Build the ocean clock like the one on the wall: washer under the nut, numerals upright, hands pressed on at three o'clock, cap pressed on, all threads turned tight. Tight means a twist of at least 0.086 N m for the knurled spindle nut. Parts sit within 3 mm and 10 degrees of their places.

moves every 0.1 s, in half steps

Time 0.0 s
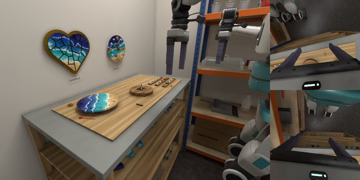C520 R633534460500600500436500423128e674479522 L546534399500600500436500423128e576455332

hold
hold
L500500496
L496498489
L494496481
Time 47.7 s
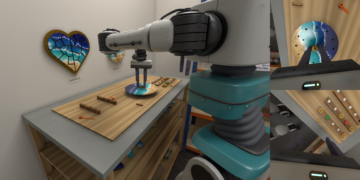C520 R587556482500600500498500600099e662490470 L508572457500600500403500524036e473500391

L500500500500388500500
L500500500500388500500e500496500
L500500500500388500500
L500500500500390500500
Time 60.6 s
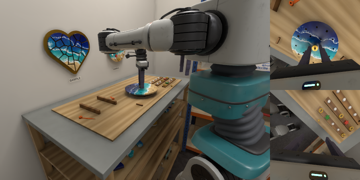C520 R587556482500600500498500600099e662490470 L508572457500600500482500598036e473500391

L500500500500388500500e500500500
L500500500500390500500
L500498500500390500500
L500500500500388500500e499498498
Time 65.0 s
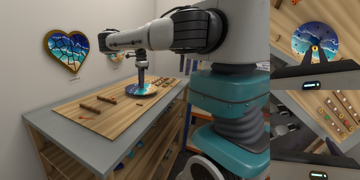C520 R587556482500600500498500600099e662489470 L508572457500600500487500599025e473500391

L501498502500612500500
L500498500500612500500
L500498500500612500500e499494503
L500498500500612500500
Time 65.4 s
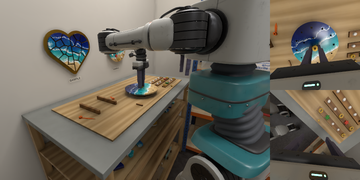C520 R587557482500600500498500600099e662490470 L508572457500600500565500576025e473500391

L500498500500612500500
L500498500500612500500e500492500
L500498500500612500500
L500498500500604500511
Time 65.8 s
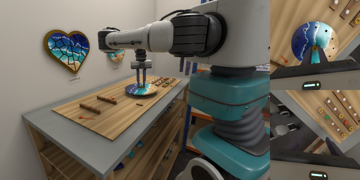C520 R587556482500600500498500600099e662491470 L508572457500600500599500513025e473499391

L500498500500564500500
L500498500500524500500
hold
hold
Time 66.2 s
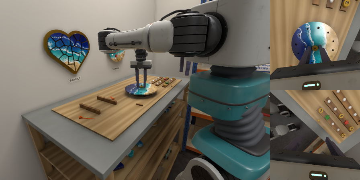C520 R587556482500600500498500600099e662491470 L508572457500600500596500473036e473500391

hold
L500502500500492500500
L500500500500452500500
L500500500500412500500e500496500
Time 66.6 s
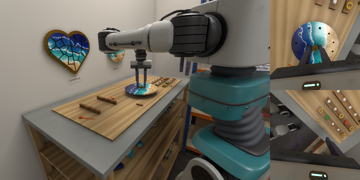C520 R587556482500600500498500600099e662491470 L508572457500600500598500480036e473500391

L500500500500392500500
L500500500500388500500
L502502499500388500500
L500500500500388500500e501498502
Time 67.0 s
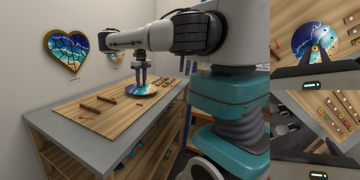C520 R587557482500600500498500600099e662490470 L509572457500600500576500565036e473500391

L499500498500388500500
L500500500500388500500
L500500500500390500500e501500502
L500500500500390500500
